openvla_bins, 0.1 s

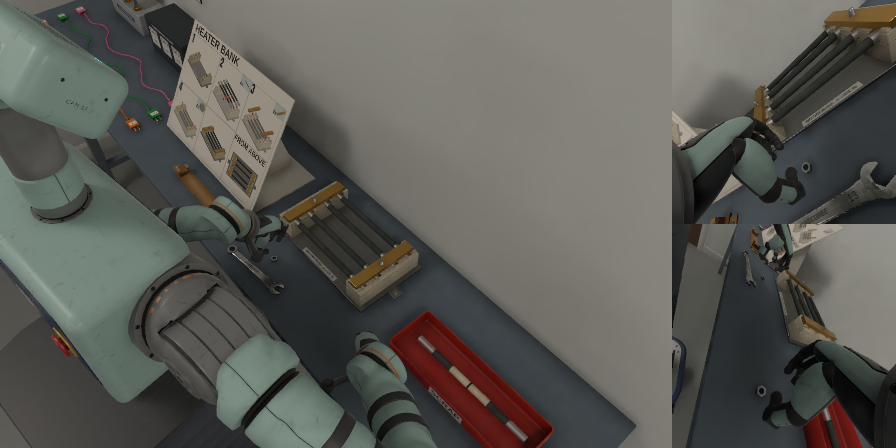R 52 262 1042, 1 64 77, 2 -77 64, 17, tips 14 18 90, 14 60 91, 5 36 62. L -138 51 1221, 1 64 77, -60 62 -51, 17, tips 14 -19 90, 14 -60 91, 5 -37 62. Base. Camera 1011, -1 -64 -77

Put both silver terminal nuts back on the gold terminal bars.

127 132 133 128 128 128 39 128 128 128 128 127 128 128 128 128 128 132 133 128 132 133 42 128 128 128 128 128 128 128 128 128 128 128 128
